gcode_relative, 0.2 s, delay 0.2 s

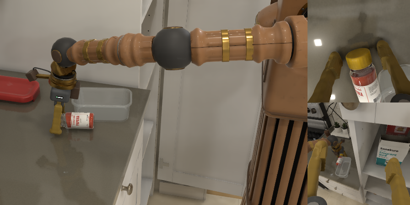R 394 -85 1377, 86 36 -35, 25 -91 -32, 100. L 661 215 936, 15 3 -99, 19 -98 0, 62. Camera 255 1247 1768, 12 -81 -58, -98 -18 4

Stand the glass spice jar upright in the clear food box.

T2 G91 G1 X0.4 Y0.3 Z0.3 A0.4 B0.1 C-0.3 S22.3
